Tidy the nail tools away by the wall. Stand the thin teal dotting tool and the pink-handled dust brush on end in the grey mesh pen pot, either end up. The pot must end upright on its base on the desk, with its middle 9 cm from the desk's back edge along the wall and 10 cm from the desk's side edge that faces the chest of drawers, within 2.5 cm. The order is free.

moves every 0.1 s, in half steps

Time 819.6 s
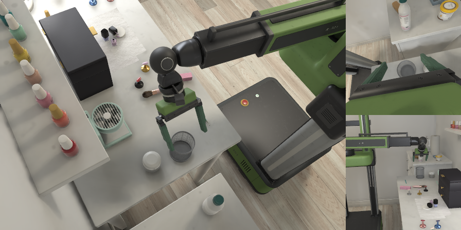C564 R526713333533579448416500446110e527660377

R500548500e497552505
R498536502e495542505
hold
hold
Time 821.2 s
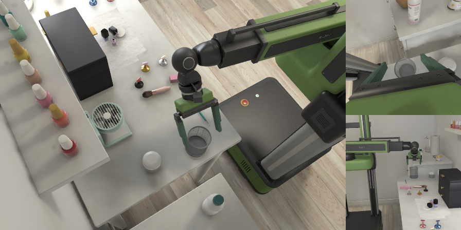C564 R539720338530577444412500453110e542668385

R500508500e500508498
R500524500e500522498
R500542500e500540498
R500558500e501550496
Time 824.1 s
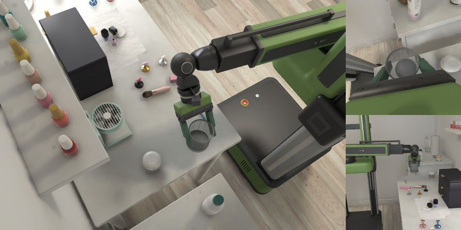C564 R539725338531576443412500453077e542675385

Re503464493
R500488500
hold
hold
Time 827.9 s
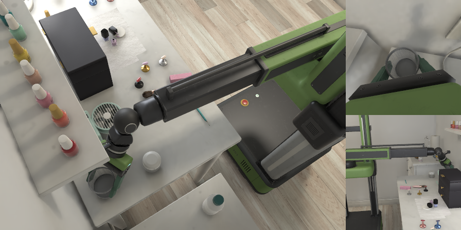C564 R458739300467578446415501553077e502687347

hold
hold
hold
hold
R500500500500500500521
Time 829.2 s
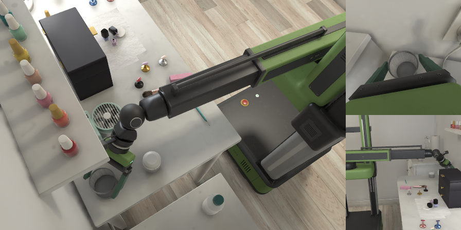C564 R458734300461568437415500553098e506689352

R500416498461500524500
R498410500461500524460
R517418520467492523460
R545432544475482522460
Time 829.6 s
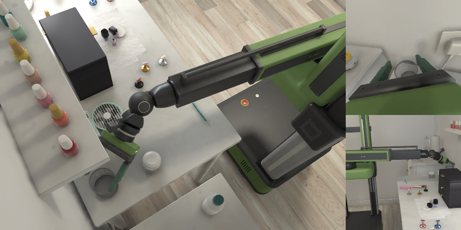C564 R460720302455546424414499551073e512689361

R574462566488472518460
R593496579504464514467
R601524584515462508500
R602540588521460503500
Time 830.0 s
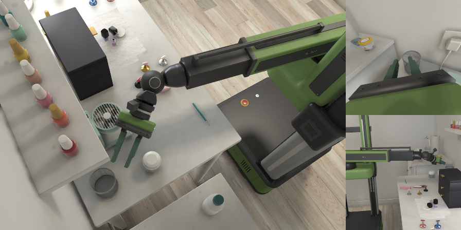C564 R477719316468546417405491531032e520689378

R600548588524462500500
R598552591526462500500
R597554593528462500500
R597556593530462500500
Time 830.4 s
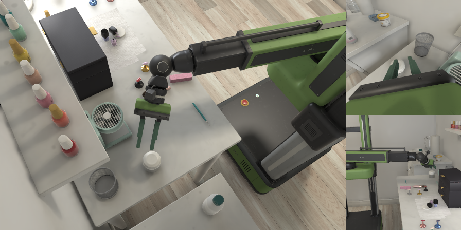C564 R494728332486558420401487507032e527689391

R595556597530462500500
R595554597530464500500
R594552601530464500500
R594552601532464499500
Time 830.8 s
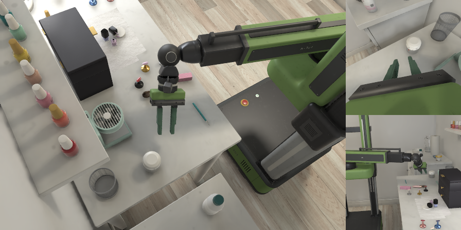C564 R511737350502572430402487483032e533689401

R592550604532462497500
R590546606532462497500
R589542608532462497500
R589540608532464499500
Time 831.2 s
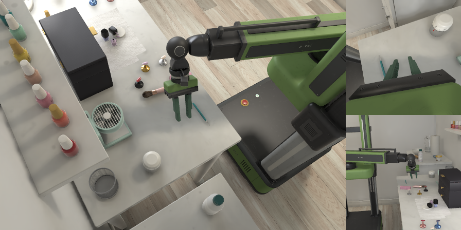C564 R528745368516583447409492459032e540689408

R577534598530468498500
R565526581526474498500
R540516555518482497500
hold
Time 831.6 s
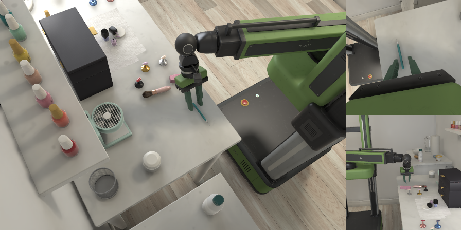C564 R538749381523589462416499446032e547689411

hold
hold
hold
R503506504505500503500
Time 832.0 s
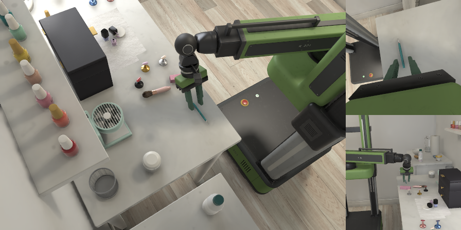C564 R538749382524590463416500445032e547689411

R505510505509500505500
R505514503513500508500
R502516502516500510500
R500512500511500508500
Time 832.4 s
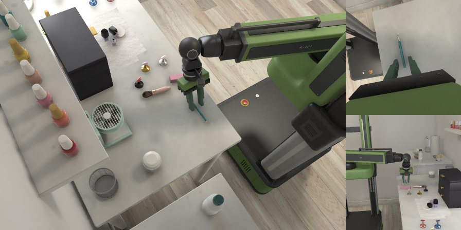C564 R539752382519594471416500445032e550689408

R500508500509500505500
hold
hold
hold
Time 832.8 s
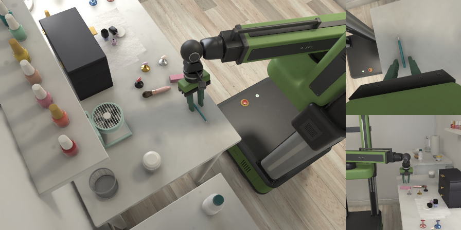C564 R539752382518595473416500445032e551689406

R500500500500500500475
hold
hold
hold
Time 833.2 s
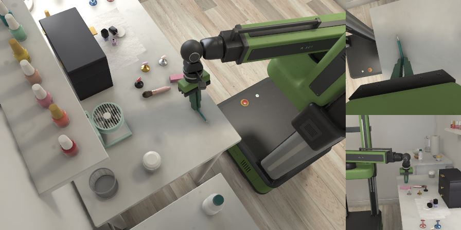C564 R539752382518595473416500445008e551689406

hold
hold
R502496502
R502484502e500484502
R500466500e500468502
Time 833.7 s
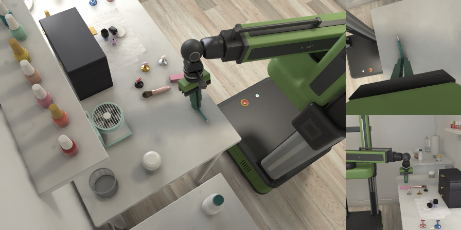C564 R539751382518595473416500445007e552688406

R500448500e496454503
R500436500e495448507
R500434500e497446507
R500434500e497448505
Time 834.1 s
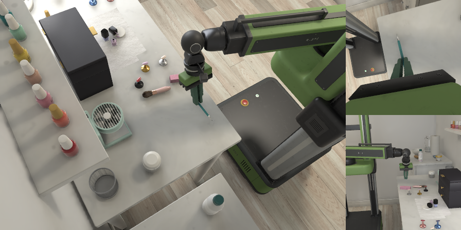C564 R539741382519594472416500445007e551679406

R500436500e498448502
R500442500e502448500
R500454500e505452495
R500472500
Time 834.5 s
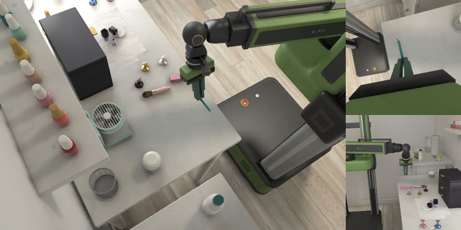C564 R539732382518595473416500445007e551669406

hold
hold
hold
R480506489501494510500
R460508478503488520500
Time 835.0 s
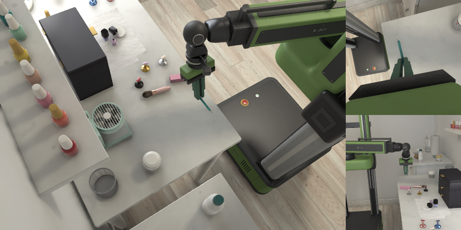C564 R538731382517595474417499444007e551668405

R440512466506482527500
R430510462507480533500
R425508456508478537500
R423504455508478537500
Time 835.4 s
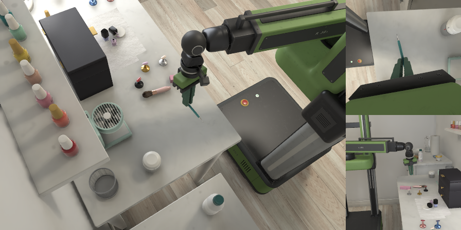C564 R526733375501598479426487434007e550668397

R423498455510478537500
R420494453510478539500
R422488453510478539500
R422484451510478539500
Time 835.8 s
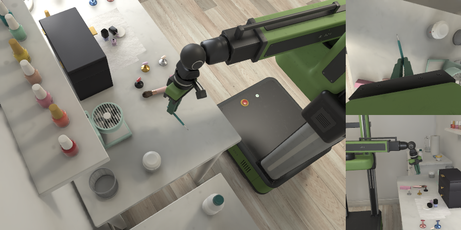C564 R514733368483597483438477425007e548668387

R424480451510478537500
R424476449510478537500
R425472446510478537500
R425468446510478539500
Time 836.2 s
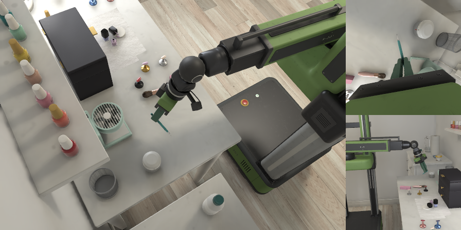C564 R500729359464592486456470415007e546668377

R427464444510478539500
R427460442510478537500
R428454438511476537500
R432452435511476537500
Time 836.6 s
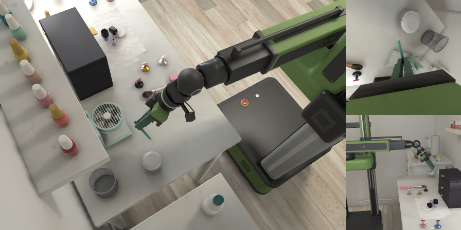C564 R484722347443581485479468408007e545668368

R435450431511476537500
R436448424511478537500
R438446420511476537500
R441446416513476536500
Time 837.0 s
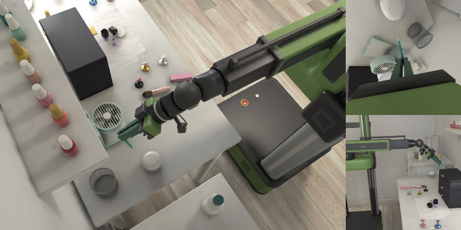C564 R474714335431570482497473404007e541668358

R442448411513474534500
R446450405515474532500
R447458401519472530500
R451466402520472525500
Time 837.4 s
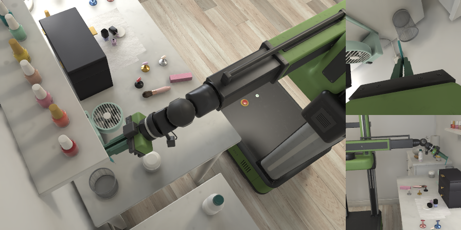C564 R463706318421557476517483403007e536668347

R459480411519474517500
R467492428518480510500
R481500456511488504500
R493500481
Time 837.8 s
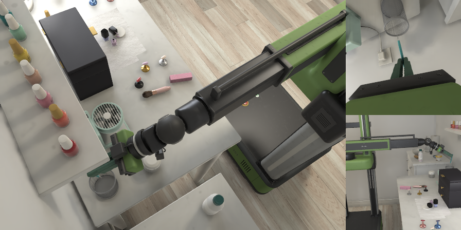C564 R456703303420552471533498405007e530668336

hold
hold
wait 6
R498502502
R498514502e500516502
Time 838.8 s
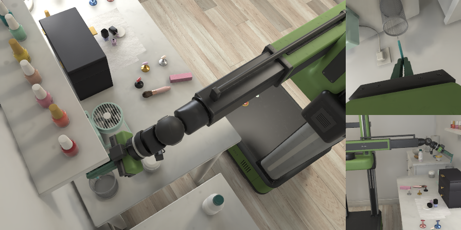C564 R456703302420552470534499406007e530668336

R500530500e500534502
R500548500500500502500e500546500
R500562500e496552499
R500566500e496552499
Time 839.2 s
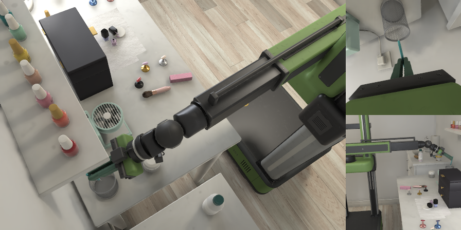C564 R456710302420552471534499406007e529675336

R500564500e496552499
R500558500e498552500
R500558500e498552500
R500556500e500552500
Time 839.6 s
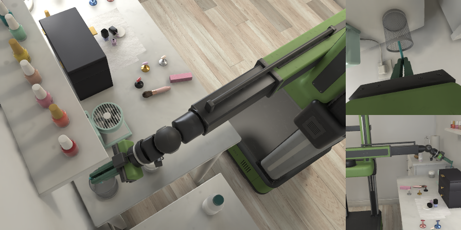C564 R455720302420553471534499406007e529685336

R500556500e500552502
R500548502e503552504
R500534502e505540503
R500516500
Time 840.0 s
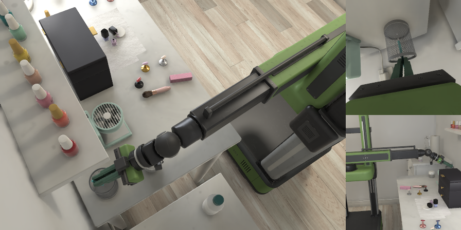C564 R455728302420552471534499406007e530694336

hold
hold
hold
hold
R500500500500500500510
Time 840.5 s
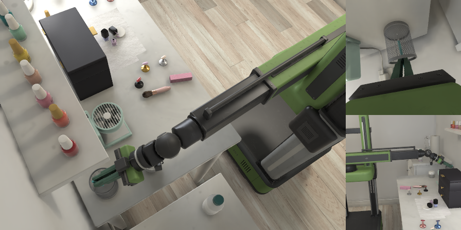C564 R455730302420552471534499406007e530695336

hold
hold
hold
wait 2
R500496502
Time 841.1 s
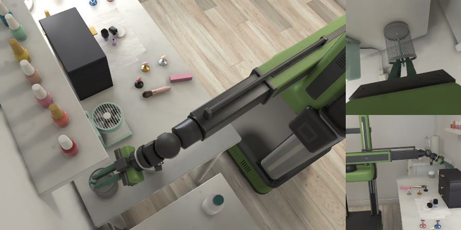C564 R456730302420552471534499406017e530695336

R500484502e498484502
R500468502e498466502
R500450500e500454502
R500442500e500448502
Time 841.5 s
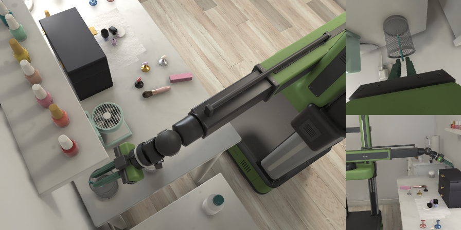C564 R456723302419551470534499406017e530690336

R500444500e500448500
R500456500e498454500
R500474500e498472500
hold
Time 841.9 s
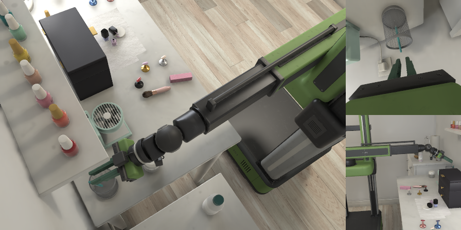C564 R456716302420552471534499406017e530682336

hold
hold
R516502528502500500500
R535506558504500497500
R556508589504500497500
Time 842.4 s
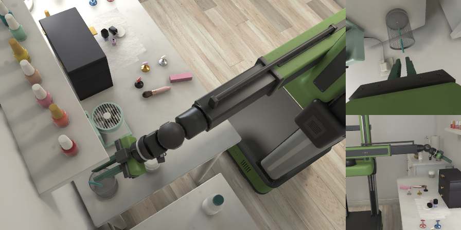C564 R458717306420552471534500406017e533682340

R566512604505500495500
R569516611507500493500
R569520611507500491500
R567526613506502489500
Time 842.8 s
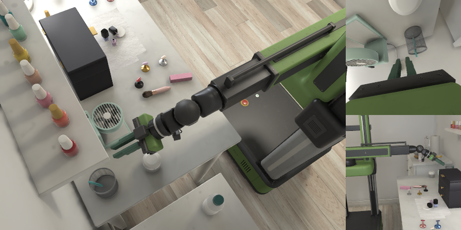C564 R471719326422556473534502406017e544682357

R565530614508500487529
R562534616508500483500
R558538617509498480500
R554540619509498478500
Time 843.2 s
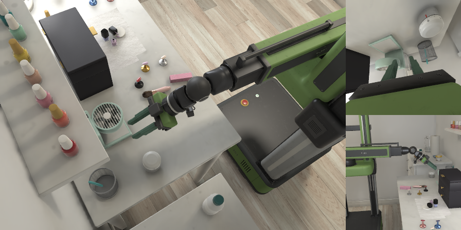C564 R482725347427564475535503406046e553682375

R552544620509498476500
R552546618510498474500
R554546617510498472500
R554546619510498470500
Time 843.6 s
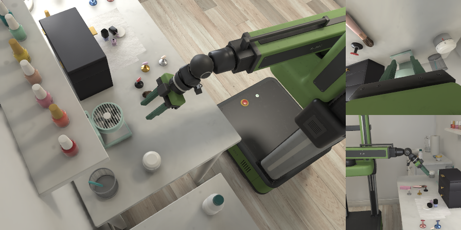C564 R492732368438576478537503407046e557682392

R554546619511498468500
R554546619511498466500
R554544617511498466500
R550536604509500468500
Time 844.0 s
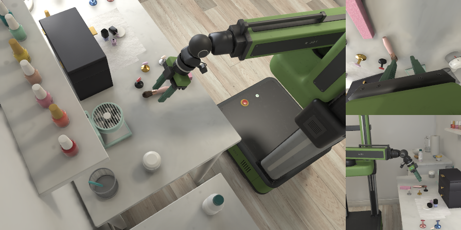C564 R501739387453586481539501408046e557682408

R541528583508500475500
R524516551508500483500
R510508525
hold
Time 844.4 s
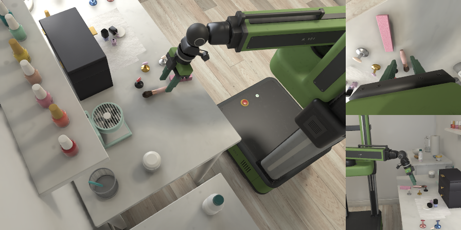C564 R508744401466593485539499408046e556682415

hold
hold
hold
hold
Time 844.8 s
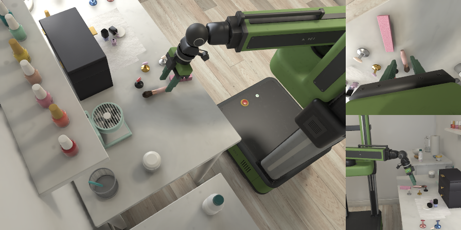C564 R508744401466593485539500408046e555682415

R500506500e502506500
R500518500e502520500
R500534500e502534500
R500542500e502544500
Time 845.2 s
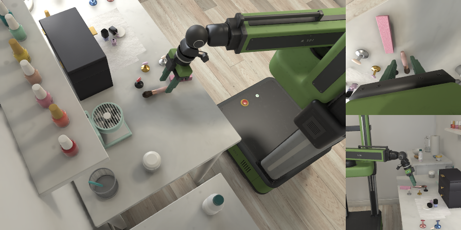C564 R508747401466593485539500408046e555684415

R500538500e502540500
R500524500e502524500
hold
hold
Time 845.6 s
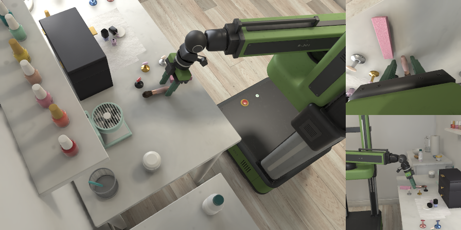C564 R508752401466593485539500408046e555690415

hold
R500498500500500500470
hold
hold
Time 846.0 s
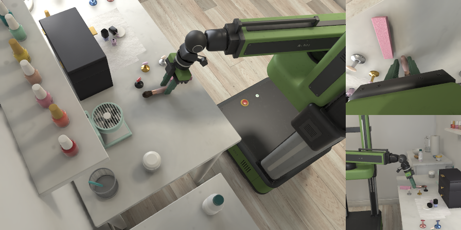C564 R508752401466593485539500408022e555690415

hold
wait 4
R500496500
R500484500e502484500
R500466500e502468500
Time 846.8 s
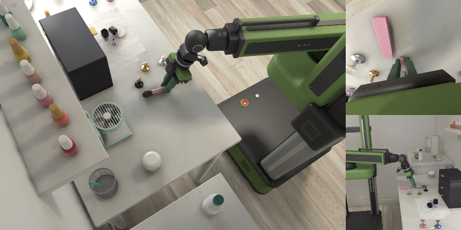C564 R508751401466593485539500408020e555689415

R500448500e504454501
R500436500e509448505
R500434500e509446505
R500436502e507448503
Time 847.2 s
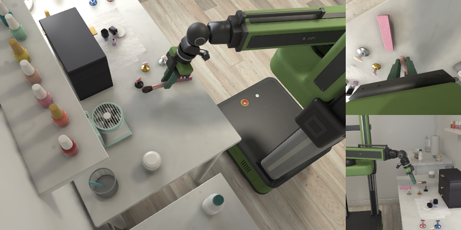C564 R508741401465592485539500408020e556680415

R500440502e502448502
R500452500e494450499
R500470500
hold
